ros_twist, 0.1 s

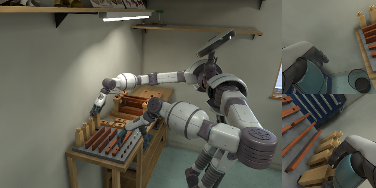R 842 -171 166, 32 -12 -94, 36 93 0, 33, tips 22 31 153, 30 84 155, 6 84 155. L 551 350 264, 0 0 -100, -100 0 0, 119, tips 22 14 152, 30 -130 154, 6 -130 154. Base. Camera 551 1304 920, -3 -93 -37, -100 2 2

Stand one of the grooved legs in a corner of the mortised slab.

right_twist: {linear: {x: -0.008, y: -0.008, z: 0.012}, angular: {x: 0.00, y: 0.00, z: 0.00}}
right_gripper: {position: 0.018}
right_thumb: {thumb_x: -0.005, thumb_y: -0.012, thumb_z: 0.005}
right_index: {index_x: 0.000, index_y: 0.000, index_z: 0.000}
right_middle: {middle_x: 0.000, middle_y: 0.000, middle_z: 0.000}
left_twist: {linear: {x: -0.006, y: 0.002, z: 0.001}, angular: {x: 0.00, y: 0.00, z: 0.00}}
left_gripper: {position: 0.119}
left_thumb: {thumb_x: 0.000, thumb_y: 0.000, thumb_z: 0.000}
left_index: {index_x: 0.000, index_y: 0.000, index_z: 0.000}
left_middle: {middle_x: 0.000, middle_y: 0.000, middle_z: 0.000}
cmd_vel: {linear: {x: 0.000, y: 0.000}, angular: {z: 0.00}}
